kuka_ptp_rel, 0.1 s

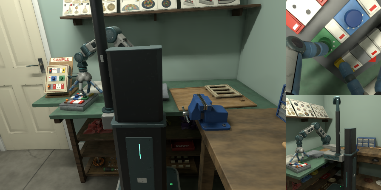R joints -3 -75 36 90 -3 52 89, 309 445 85, -2 4 -100, 99 -15 -3, 33, tips 0 -24 155, 124 0 138, 0 28 157, -124 0 138. Torso joints 579. Base. Camera -894 -99 539, 92 10 -37, 8 -100 -6

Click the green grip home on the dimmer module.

GRIP(38.0)
